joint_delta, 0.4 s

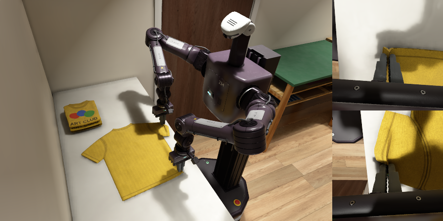R joints 114 46 -125 134 -66 0 77, 332 -175 832, 0 0 -100, 100 9 0, 3. L joints 112 39 -124 122 -64 4 84, 386 153 827, 0 0 -100, 100 9 0, 4. Torso joints 653. Base. Camera 779 767 1753, -35 -70 -62, -91 42 3

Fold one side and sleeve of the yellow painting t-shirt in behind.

R499500500503500499502497 L500500501502499500502496 B500500500
